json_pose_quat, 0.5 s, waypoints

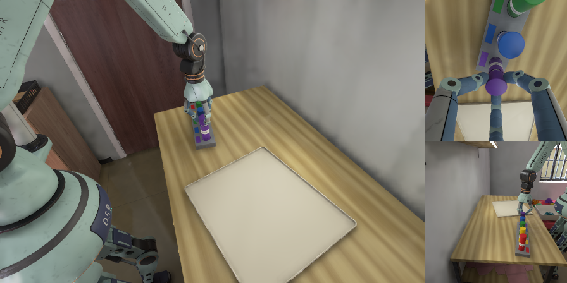R 441 232 116, 1 0 -100, 94 -35 1, 27, tips 0 -21 146, 19 11 147, -19 11 146. Base. Camera 328 -394 551, 16 74 -66, 95 -30 -11
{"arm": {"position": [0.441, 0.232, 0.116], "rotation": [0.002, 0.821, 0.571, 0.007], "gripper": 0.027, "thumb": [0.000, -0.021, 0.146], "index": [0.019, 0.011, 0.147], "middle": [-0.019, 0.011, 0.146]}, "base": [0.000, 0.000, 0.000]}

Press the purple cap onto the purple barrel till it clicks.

{"arm": {"position": [0.440, 0.232, 0.098], "gripper": 0.011, "thumb": [0.000, -0.005, 0.139], "index": [-0.004, -0.003, 0.133], "middle": [0.004, -0.001, 0.134]}}
